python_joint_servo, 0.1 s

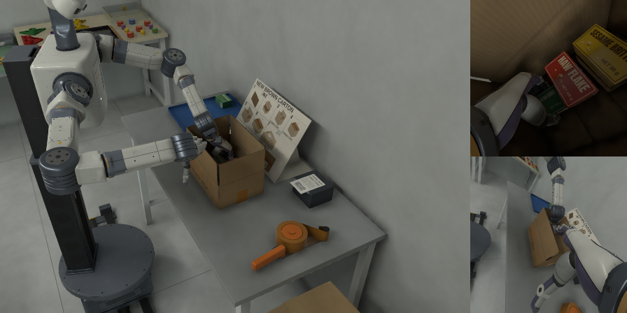R joints 42 86 -44 104 130 -69 -70, 430 -351 284, 3 17 -99, 21 96 17, 96, tips 15 -36 106, 21 130 107, 4 131 108, -13 130 104, -31 125 83. L joints 75 5 -110 73 56 -69 103, 560 -30 39, -23 -9 -97, -91 -34 24, 53, tips 15 -12 124, 21 -80 125, 4 -80 126, -12 -80 122, -27 -77 109. Torso joints 743. Base. Camera 428 -1485 1154, 11 80 -59, 99 -13 0
right.servo_j([0.740, 1.502, -0.775, 1.823, 2.271, -1.196, -1.218])
right.gripper.move(0.096)
right.move_thumb(0.015, -0.036, 0.106)
right.move_index(0.021, 0.130, 0.107)
right.move_middle(0.004, 0.131, 0.108)
right.move_ring(-0.013, 0.130, 0.104)
right.move_little(-0.031, 0.125, 0.083)
left.servo_j([1.309, 0.085, -1.920, 1.267, 0.985, -1.199, 1.792])
left.gripper.move(0.053)
left.move_thumb(0.015, -0.012, 0.124)
left.move_index(0.021, -0.080, 0.125)
left.move_middle(0.004, -0.080, 0.126)
left.move_ring(-0.012, -0.080, 0.122)
left.move_little(-0.027, -0.077, 0.109)
torso.move(0.743)
base.move(0.000, 0.000, 0.000)

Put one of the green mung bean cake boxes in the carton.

right.servo_j([0.739, 1.502, -0.775, 1.823, 2.273, -1.196, -1.219])
left.servo_j([1.306, 0.084, -1.920, 1.262, 0.980, -1.196, 1.793])
left.gripper.move(0.055)
left.move_thumb(0.015, -0.010, 0.124)
left.move_index(0.021, -0.082, 0.125)
left.move_middle(0.004, -0.082, 0.126)
left.move_ring(-0.012, -0.082, 0.122)
left.move_little(-0.027, -0.079, 0.109)
